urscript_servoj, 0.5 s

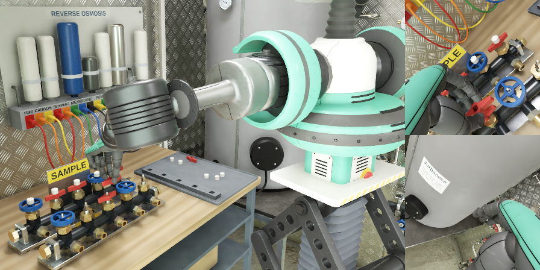R joints 66 118 -15 137 106 -94 58, 264 -355 486, -1 0 -100, 88 -48 -1, 96, tips 15 -12 123, 21 106 124, 4 106 125, -13 107 122, -28 104 102. L joints 95 104 -111 125 53 -45 44, 387 408 158, 0 -1 -100, -99 -12 0, 11, tips 16 -32 124, 23 -59 125, 6 -57 125, -10 -42 56, -22 -42 51. Torso joints 335. Base. Camera -505 753 597, 77 -56 -32, -58 -81 1
servoj([1.1554, 2.0532, -0.2662, 2.3898, 1.8455, -1.6446, 1.0142]) # right
rq_move(0) # right
set_thumb([0.015, -0.012, 0.123]) # right
set_index([0.021, 0.106, 0.124]) # right
set_middle([0.004, 0.106, 0.125]) # right
set_ring([-0.013, 0.107, 0.122]) # right
set_little([-0.028, 0.104, 0.102]) # right
servoj([1.6507, 1.8070, -1.9431, 2.1904, 0.9182, -0.7787, 0.7740]) # left
rq_move(225) # left
set_thumb([0.016, -0.032, 0.124]) # left
set_index([0.023, -0.059, 0.125]) # left
set_middle([0.006, -0.057, 0.125]) # left
set_ring([-0.010, -0.042, 0.056]) # left
set_little([-0.022, -0.042, 0.051]) # left
set_torso([0.335])
set_base([0.000, 0.000, 0.0000])

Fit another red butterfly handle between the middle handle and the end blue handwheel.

servoj([1.1568, 2.0540, -0.2719, 2.3921, 1.8428, -1.6416, 1.0145]) # right
servoj([1.6518, 1.8993, -1.9743, 2.0836, 0.8945, -0.7470, 0.8155]) # left
rq_move(255) # left
set_thumb([0.016, -0.044, 0.121]) # left
set_index([0.022, -0.054, 0.124]) # left
set_middle([0.006, -0.051, 0.123]) # left
set_little([-0.021, -0.042, 0.051]) # left
set_torso([0.336])
